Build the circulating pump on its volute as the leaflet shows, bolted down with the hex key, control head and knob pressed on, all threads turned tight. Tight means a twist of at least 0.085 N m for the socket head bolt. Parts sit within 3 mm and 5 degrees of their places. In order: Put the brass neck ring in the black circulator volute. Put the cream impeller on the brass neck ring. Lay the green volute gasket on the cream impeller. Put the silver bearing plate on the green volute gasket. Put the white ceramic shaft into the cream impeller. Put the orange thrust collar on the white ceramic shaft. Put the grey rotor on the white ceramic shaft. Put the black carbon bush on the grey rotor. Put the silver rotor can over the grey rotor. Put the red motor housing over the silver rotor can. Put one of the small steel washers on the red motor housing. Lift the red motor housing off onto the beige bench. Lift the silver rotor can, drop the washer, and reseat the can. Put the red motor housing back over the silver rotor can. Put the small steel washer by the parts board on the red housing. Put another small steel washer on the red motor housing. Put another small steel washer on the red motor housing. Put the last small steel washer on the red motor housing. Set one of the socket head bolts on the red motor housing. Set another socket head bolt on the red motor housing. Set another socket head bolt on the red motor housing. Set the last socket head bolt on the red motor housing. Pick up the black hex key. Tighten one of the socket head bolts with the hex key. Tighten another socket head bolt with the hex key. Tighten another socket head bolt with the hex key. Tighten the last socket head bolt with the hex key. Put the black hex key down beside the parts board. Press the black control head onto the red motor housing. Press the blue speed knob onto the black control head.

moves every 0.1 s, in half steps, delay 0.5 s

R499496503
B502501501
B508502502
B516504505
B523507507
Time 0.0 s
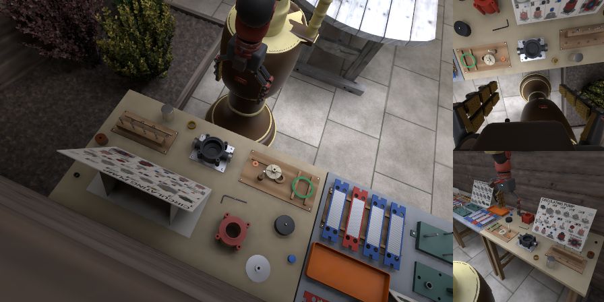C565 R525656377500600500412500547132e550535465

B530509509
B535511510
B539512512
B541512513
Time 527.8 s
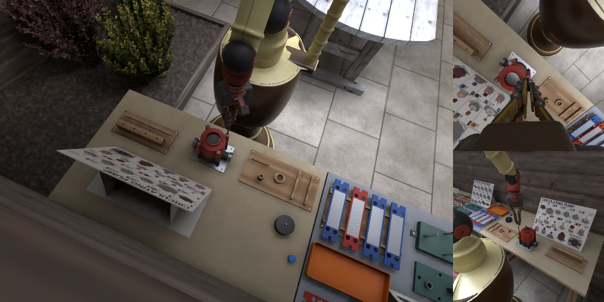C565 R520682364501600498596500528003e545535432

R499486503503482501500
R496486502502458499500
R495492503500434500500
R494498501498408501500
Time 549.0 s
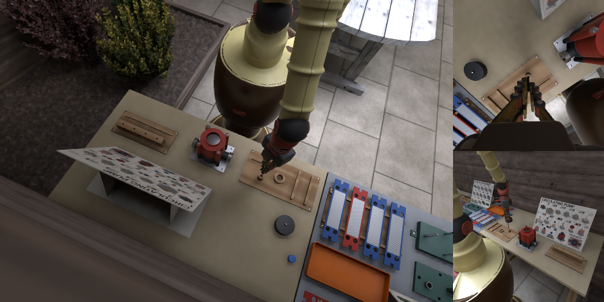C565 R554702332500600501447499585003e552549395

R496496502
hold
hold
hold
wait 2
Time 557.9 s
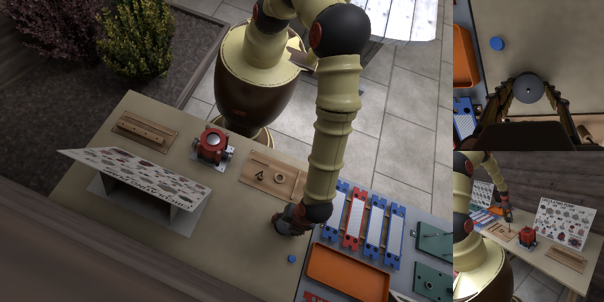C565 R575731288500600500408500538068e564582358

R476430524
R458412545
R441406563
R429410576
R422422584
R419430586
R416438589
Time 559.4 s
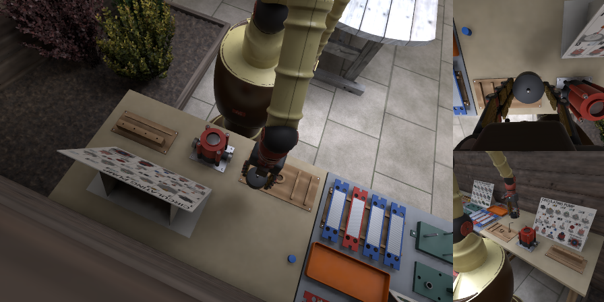C565 R542694322501600499408501538068e547548395

R433514569
R454514549
R473510530
R488504515
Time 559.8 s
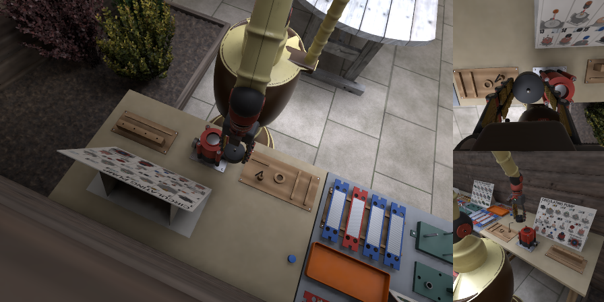C565 R523690342501600499408501538068e541542410

hold
R499496503
hold
hold
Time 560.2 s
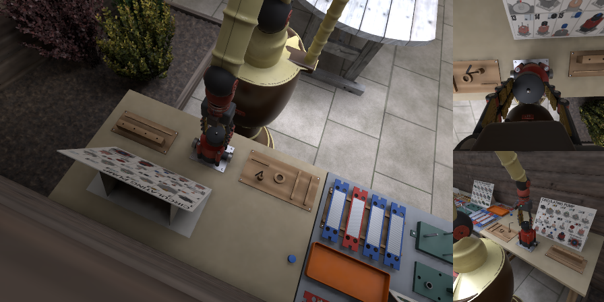C565 R509692356501600499408501538068e537541416

hold
hold
hold
R499498503
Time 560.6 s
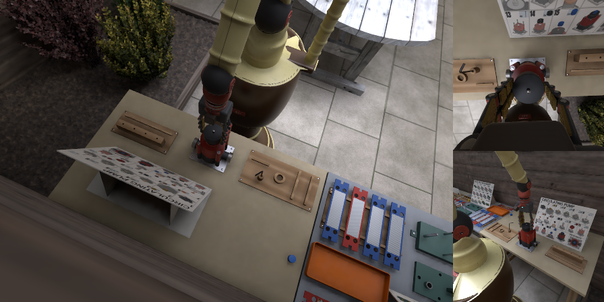C565 R507693358500600500408500538068e536541416

R501502502
R501504502
R500506500
R500508500
R501508502
R499506503
R499504503
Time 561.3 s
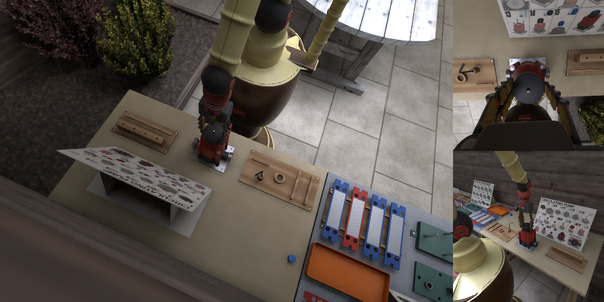C565 R507694358500600500408500538068e536541416

R499504503
R499506503
R499506503
R501504502
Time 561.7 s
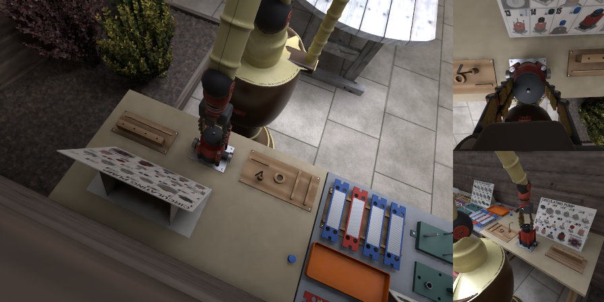C565 R507696358500600500408500538068e535542414

R500502500
R499502503
R499502503
hold
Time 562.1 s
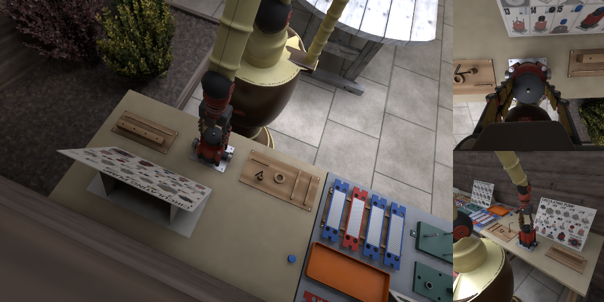C565 R507698358500600500408500538068e535543413

hold
R499506503
R499510503
R499514503
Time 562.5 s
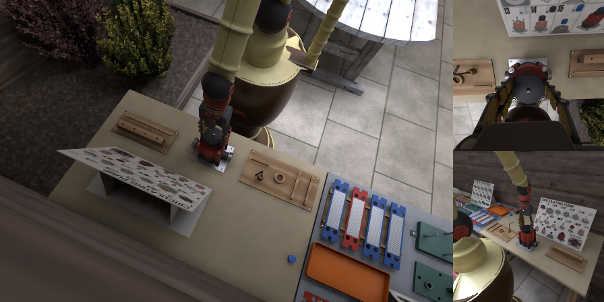C565 R507699358500600500408500538068e534544412

R499516503
hold
hold
R499510503
R499506503
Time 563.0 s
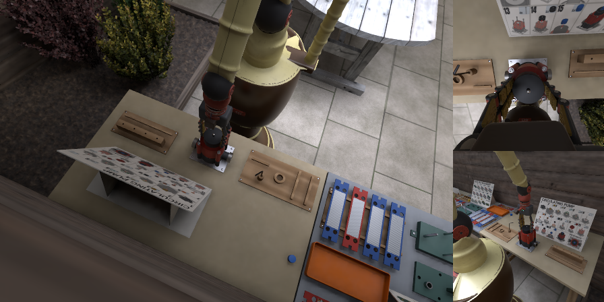C565 R507699358500600500408500538068e534544412

R499500503
R499496503
hold
hold
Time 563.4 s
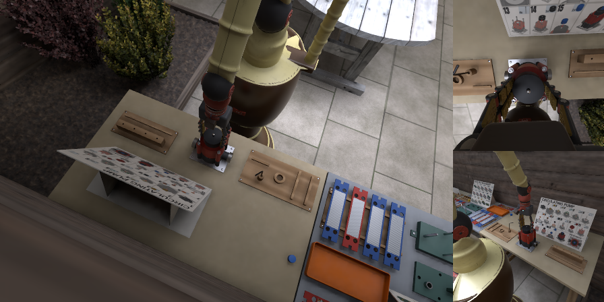C565 R507699358500600500408500538068e534544411

hold
R499494503
R499492503
R499490503
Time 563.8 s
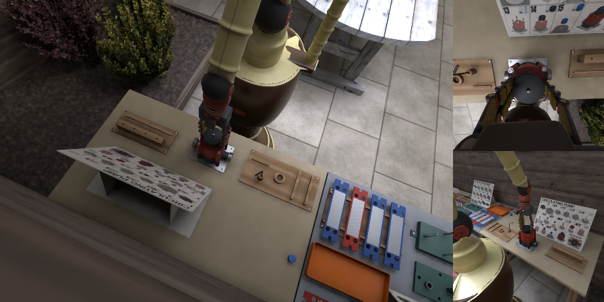C565 R507699358500600500408500538068e534544412

R499496503
hold
hold
hold
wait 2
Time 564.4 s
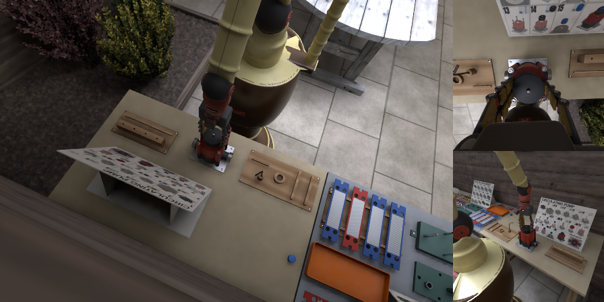C565 R507699358500600500408500538068e534544412

R499496503500500500516
hold
hold
hold
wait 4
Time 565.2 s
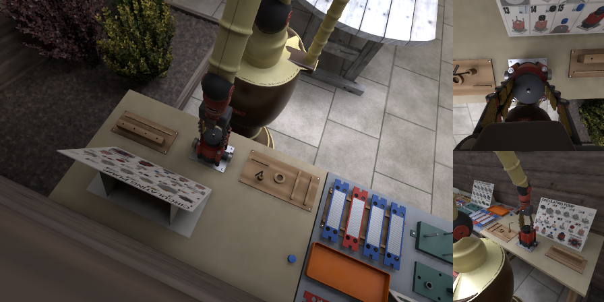C565 R507699358500600500408500538068e534544412

hold
hold
hold
R499480503
R503462501
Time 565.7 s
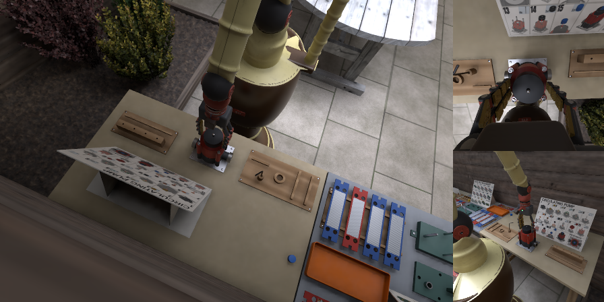C565 R507699358500600500408500538084e534544412

R511442490
R524440476500500500460
R543456441500500500460
R564484412501500497460
R576508395
R579522393499500498460
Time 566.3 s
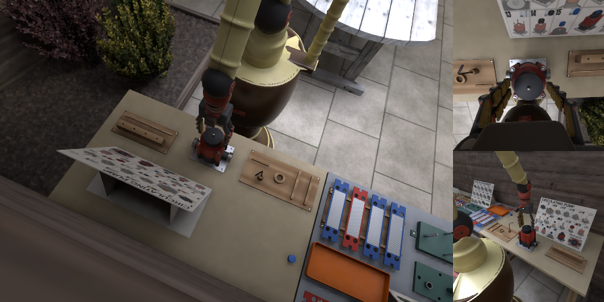C565 R508694357500600500408500538084e535542415

R581530396497500499460
R580534399
R578538400
R577540398
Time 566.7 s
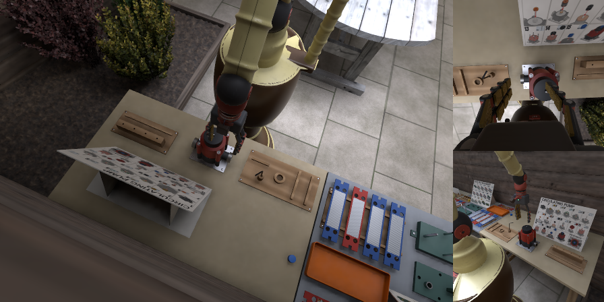C565 R518687343500600500408499539078e540541413

R576542396
R576544396
R576546399
R576546399
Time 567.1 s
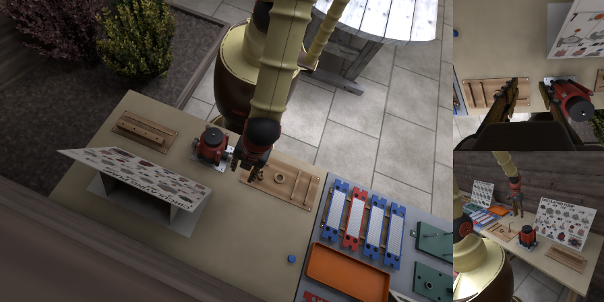C565 R534694321499600501408499539044e544548396

R575546402
R575548402
R574548400
R571548404
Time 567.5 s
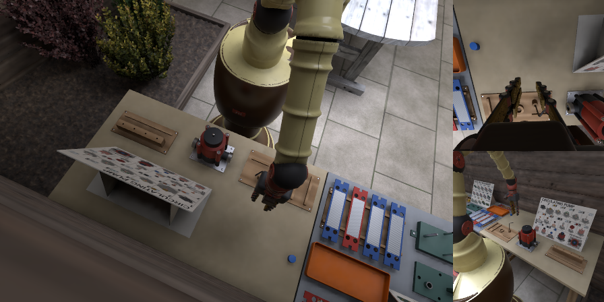C565 R551703299499600501408499539035e550559378

R562544415
R552536432
R536522452496500497500
R522512473
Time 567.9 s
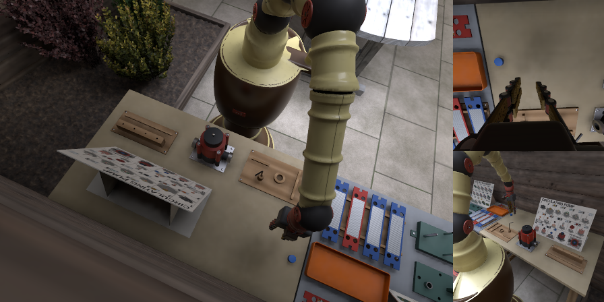C565 R567713278499600501408499539035e558575361

R508504489
hold
hold
hold
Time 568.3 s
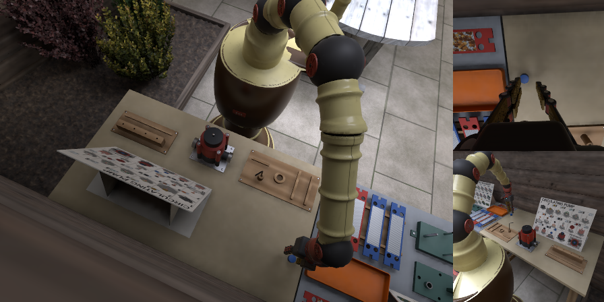C565 R579722261499600501408499539035e565592349

hold
hold
hold
R496502505
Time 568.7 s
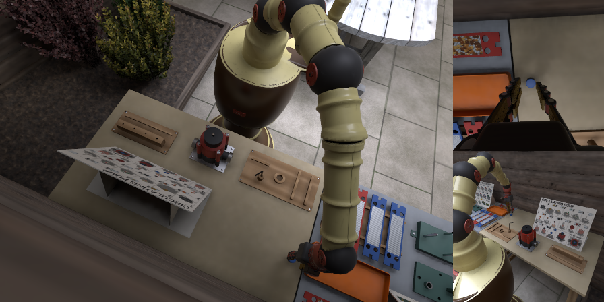C565 R581724259500600500408500539035e567597347

R492510506
R491522509
R493528508
R495524507
R497514504
hold
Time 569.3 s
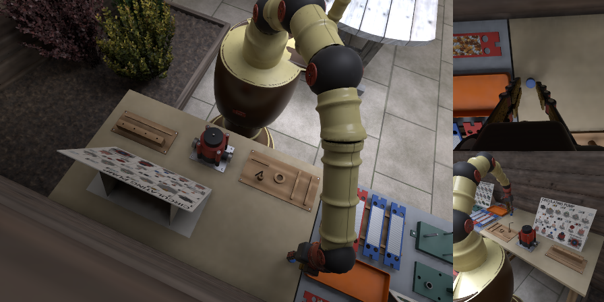C565 R581725259500600500408500539035e567597347

R499498503
R499496503500500500465
hold
hold
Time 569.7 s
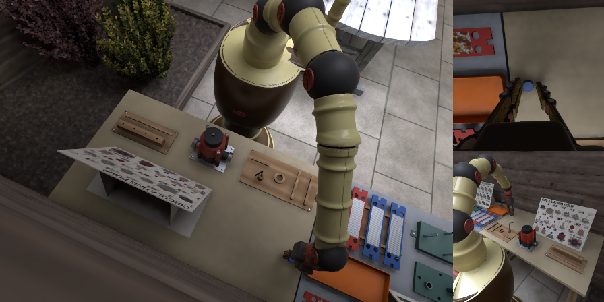C565 R580730260500600500408500539035e566600346

hold
hold
hold
hold
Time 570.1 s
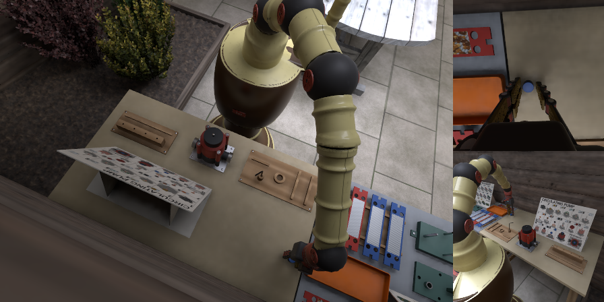C565 R580731260500600500408500539035e566600346

hold
hold
hold
hold
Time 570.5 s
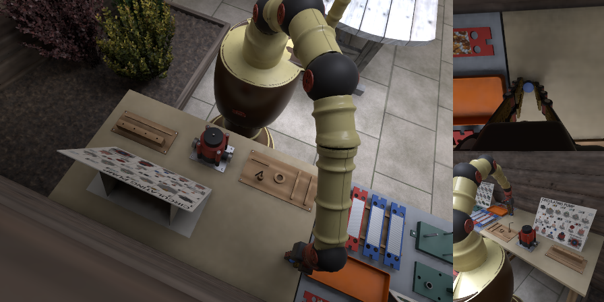C565 R580731260500600500408500539024e566601346

hold
hold
hold
R499494503
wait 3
R498482505
R493466513
R477446533
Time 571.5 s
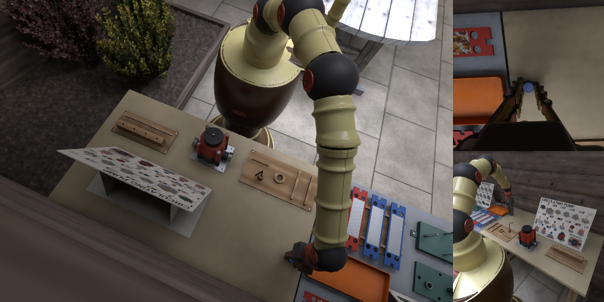C565 R580731260500600500408500539023e566600346

R458438558
R442434578
R435436591
R431442597
R431444597
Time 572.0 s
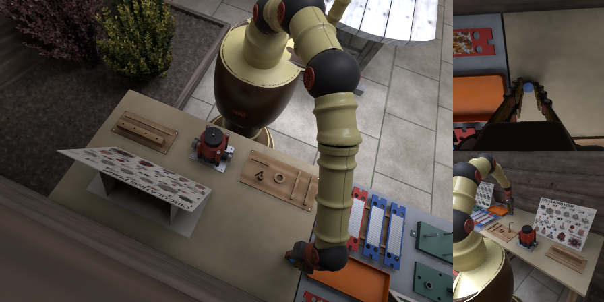C565 R579728260500600500408500539023e566598347

R428448599
R428448599
R426452600
R426454600
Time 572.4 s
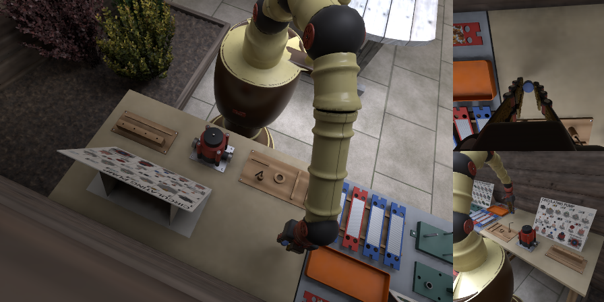C565 R568716275501600498408501539023e560579358

R427456602
R427456602
R425458603
R424462604
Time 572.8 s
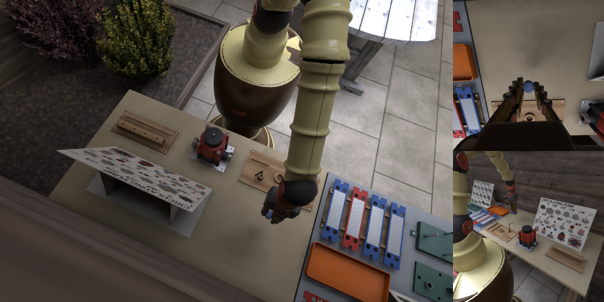C565 R554705295501600499408501539023e552563373

R424466604
R424468604
R425474603
R426478600
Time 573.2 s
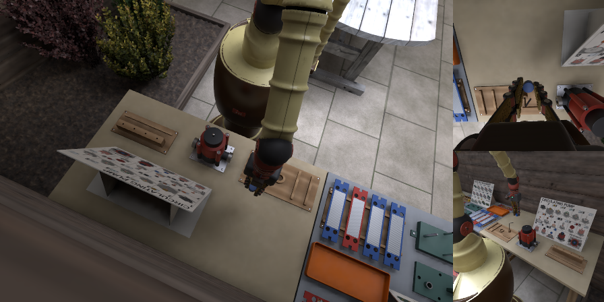C565 R539696315501600498408501539023e545551390

R436486588
R447494571
R463500549
R476502531
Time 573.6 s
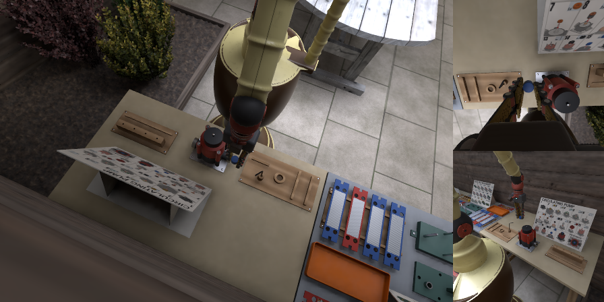C565 R524689336501600499408502539023e541543407

R488500515
hold
hold
hold
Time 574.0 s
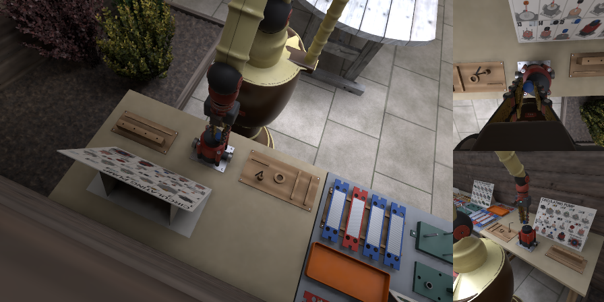C565 R511687354501600499408502539023e539540419

hold
hold
hold
hold
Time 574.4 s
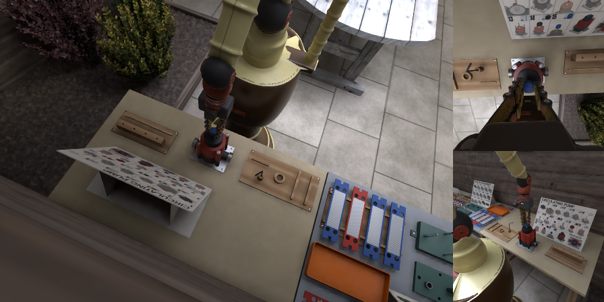C565 R507687358500600500408501539023e538539421

hold
R499498503
hold
hold
hold
R499498503
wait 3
R501500502
R500504500501500502500
R500506500
R498506501
R499506503
R499506503
R499504503
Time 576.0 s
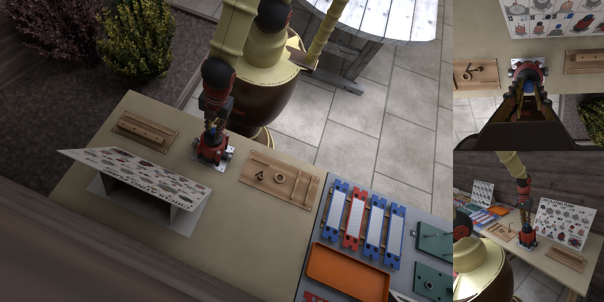C565 R507688358500600500408500539023e538540420

R499506503
R499506503
R499506503
R499504503
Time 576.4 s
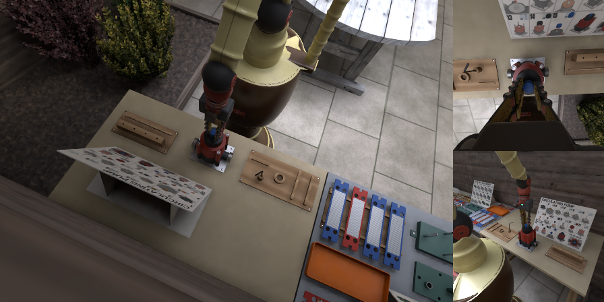C565 R507690358500600500408500539023e538540419

R501504502
hold
hold
R499506503
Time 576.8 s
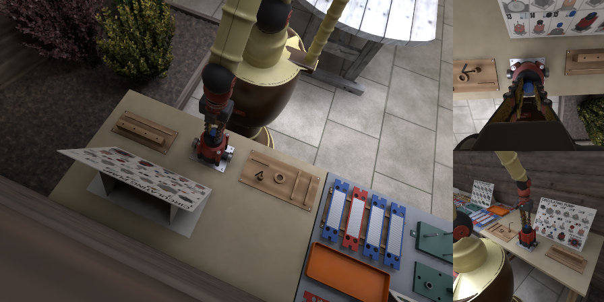C565 R507691358500600500408500539023e537541417

R499510503
R499514503
R499516503
hold
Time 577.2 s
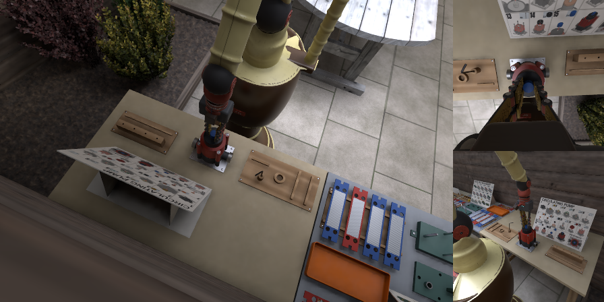C565 R507692358499600500408499539023e537541417

hold
R501510502
R502506504
R502502504
